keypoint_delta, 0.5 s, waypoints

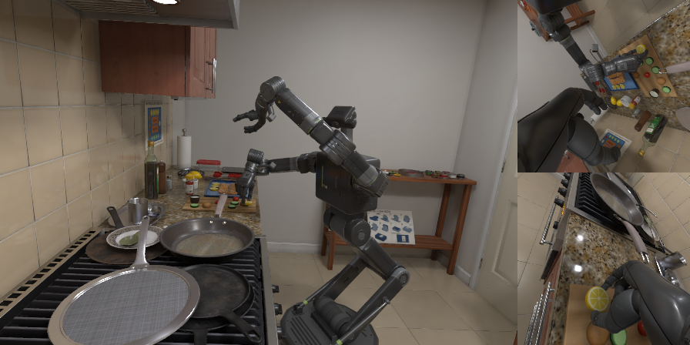R -31 456 1409, 0 100 0, -41 0 -91, 23, tips 15 20 124, 15 74 125, 7 43 65, -10 41 58, -21 40 52. L -63 93 1270, -85 40 34, -52 -49 -70, 66, tips 15 -6 124, 24 -88 125, 6 -87 126, -10 -40 66, -22 -39 60. Base. Camera 1417, 1 22 98, 100 -6 0

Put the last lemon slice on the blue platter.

R428482590497500486506500515t500509499i501492499m500501498r500501498l500502498 L501500501497497496501501502m500500500r500500500l500500500 B500500500
